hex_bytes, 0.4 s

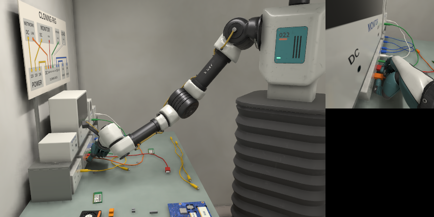R -315 442 1044, -56 82 7, 2 -7 100, 11, tips 17 28 106, 17 66 108, 6 44 74, -10 41 66, -21 39 59. Base. Camera 470, 0 21 98, 100 0 0

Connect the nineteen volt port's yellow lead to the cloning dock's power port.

7458506707F37BC813E35800800800800800800800800800800800800800800800800800800
